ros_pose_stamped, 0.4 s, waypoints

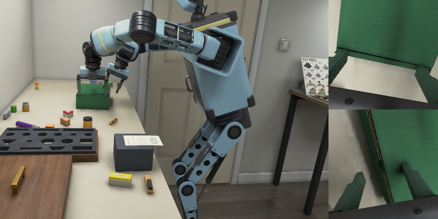R 498 -22 79, 35 3 -94, 94 6 35, 61. L 573 116 85, 1 -15 -99, -100 -7 0, 110. Base. Camera 397 1507 434, -12 -95 -28, -99 10 9
right_pose: {position: {x: 0.4981, y: -0.0220, z: 0.0788}, orientation: {x: 0.673, y: 0.719, z: 0.130, w: 0.119}}
right_gripper: {position: 0.0610}
left_pose: {position: {x: 0.5728, y: 0.1156, z: 0.0854}, orientation: {x: 0.728, y: -0.681, z: 0.055, w: 0.051}}
left_gripper: {position: 0.1097}
base: {forward: 0.0000, left: 0.0000, turn_left: 0.000}

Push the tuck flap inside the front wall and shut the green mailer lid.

right_pose: {position: {x: 0.4976, y: -0.0229, z: 0.0698}, orientation: {x: 0.674, y: 0.719, z: 0.127, w: 0.116}}
right_gripper: {position: 0.0604}
left_pose: {position: {x: 0.5726, y: 0.1146, z: 0.0733}, orientation: {x: 0.728, y: -0.682, z: 0.055, w: 0.047}}
left_gripper: {position: 0.1100}
base: {forward: 0.0002, left: 0.0001, turn_left: 0.000}
